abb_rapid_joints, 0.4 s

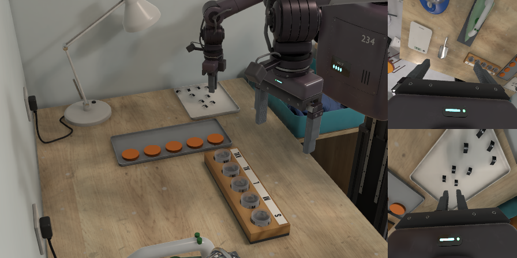R joints 85 133 -110 101 -66 -1 113, 94 -614 876, 0 0 -100, -83 -56 0, 19. L joints 144 6 -146 64 -84 67 122, 557 179 1269, 0 0 -100, 0 -100 0, 110. Torso joints 766. Base. Camera 1148 722 1774, -49 -68 -53, -81 59 -1
T_ROB_R: MoveAbsJ [85.3,132.6,-109.9,100.9,-66.4,-1.0,113.2], vmax, fine, tool0;
T_ROB_R: g_MoveTo 19.1;
T_ROB_L: MoveAbsJ [144.3,5.9,-146.1,63.6,-84.2,66.6,122.1], vmax, fine, tool0;
T_ROB_L: g_MoveTo 110.0;
Set_torso [765.7];
Set_base [0.0,0.0,0.0];

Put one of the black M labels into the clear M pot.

T_ROB_R: MoveAbsJ [89.2,130.6,-117.8,95.5,-61.3,-2.1,117.4], vmax, fine, tool0;
T_ROB_L: MoveAbsJ [144.3,6.0,-146.2,63.7,-84.2,66.6,122.0], vmax, fine, tool0;
